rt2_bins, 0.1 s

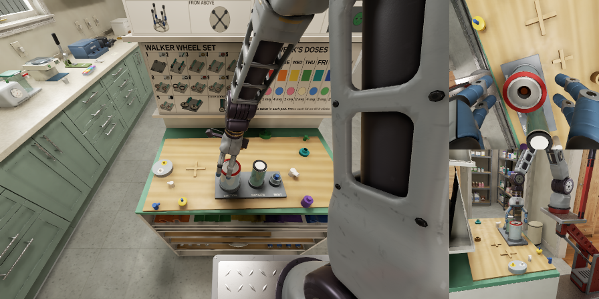R 597 181 162, -1 13 -99, 97 -23 -4, 99, tips 19 -58 147, 18 57 147, -18 57 146, -18 -57 147. Base. Head 0 47. Camera 206 190 658, 68 0 -73, 0 -100 0

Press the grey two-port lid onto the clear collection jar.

0 132 144 128 126 128 142 45 128 128 128 128 128 128 128 128 128 128 128 128 128 128 128 128 128
